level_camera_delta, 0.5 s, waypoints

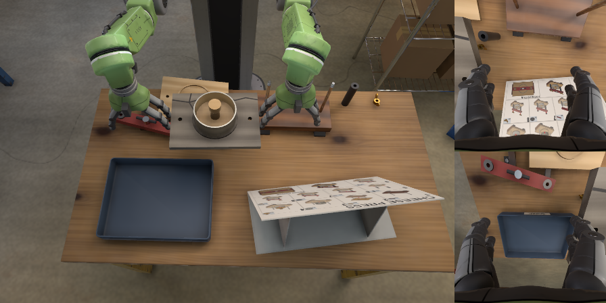R -247 738 439, -2 100 0, 100 2 1, 126, tips 19 -74 147, 18 74 146, -18 74 146, -18 -74 147. L 156 745 447, 3 100 1, 100 -3 2, 126, tips 18 75 146, 18 -74 147, -18 -74 147, -18 74 147. Base. Camera 1790, -2 91 42, 100 2 0

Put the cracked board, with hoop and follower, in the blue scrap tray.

R508499501500499497499t500500500i500526485m500523488r500500500 L490496500499500503499t500500501i500477487m500476485r500500500 B599484384
